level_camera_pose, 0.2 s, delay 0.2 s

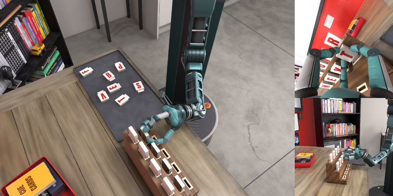R -12 711 392, -84 5 -53, 4 100 3, 35, tips 0 -20 149, 25 14 151, -25 14 151. Base. Camera 1587, -1 79 61, 100 1 0
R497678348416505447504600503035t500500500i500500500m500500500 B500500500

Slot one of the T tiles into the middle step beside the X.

R497680348416505447504600503020t500513494i465485479m535486479
